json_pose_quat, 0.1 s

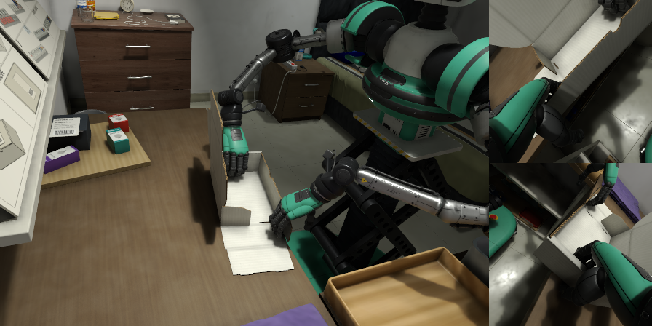R 475 -127 779, 3 -8 -100, 0 100 -8, 30, tips 15 24 124, 22 69 125, 4 69 125, -12 70 121, -28 72 109. L 415 157 782, -14 1 -99, -91 38 13, 58, tips 15 -11 124, 21 -84 126, 4 -84 125, -12 -83 121, -28 -85 109. Base. Camera 822 692 1402, -34 -75 -56, -93 34 11
{"right": {"position": [0.475, -0.127, 0.779], "rotation": [0.014, 0.000, 0.999, -0.040], "gripper": 0.030, "thumb": [0.015, 0.024, 0.124], "index": [0.022, 0.069, 0.125], "middle": [0.004, 0.069, 0.125], "ring": [-0.012, 0.070, 0.121], "little": [-0.028, 0.072, 0.109]}, "left": {"position": [0.415, 0.157, 0.782], "rotation": [0.052, 0.553, -0.830, -0.044], "gripper": 0.058, "thumb": [0.015, -0.011, 0.124], "index": [0.021, -0.084, 0.126], "middle": [0.004, -0.084, 0.125], "ring": [-0.012, -0.083, 0.121], "little": [-0.028, -0.085, 0.109]}, "base": [0.000, 0.000, 0.000]}

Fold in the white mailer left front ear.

{"right": {"position": [0.476, -0.130, 0.773], "rotation": [0.014, 0.000, 0.999, -0.046], "gripper": 0.032, "index": [0.021, 0.071, 0.126], "middle": [0.004, 0.070, 0.125], "ring": [-0.012, 0.069, 0.121]}, "left": {"position": [0.403, 0.155, 0.778], "rotation": [0.060, 0.567, -0.820, -0.048], "gripper": 0.056, "thumb": [0.014, -0.011, 0.124], "index": [0.021, -0.081, 0.126], "middle": [0.005, -0.082, 0.126]}}
